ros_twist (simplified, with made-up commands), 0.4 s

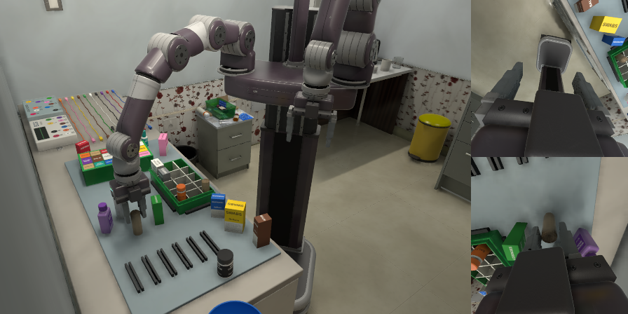R 540 -343 80, 0 0 -100, 77 -64 0, 35. L 336 100 299, 0 0 -100, 0 -100 0, 94. Base. Camera 1185 134 718, -83 -24 -50, -28 96 2

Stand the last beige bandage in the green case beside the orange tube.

right_twist: {linear: {x: 0.000, y: 0.001, z: -0.004}, angular: {x: 0.00, y: 0.00, z: 0.00}}
right_gripper: {position: 0.035}
left_twist: {linear: {x: 0.000, y: 0.000, z: 0.000}, angular: {x: 0.00, y: 0.00, z: 0.00}}
left_gripper: {position: 0.094}
cmd_vel: {linear: {x: 0.000, y: 0.000}, angular: {z: 0.000}}
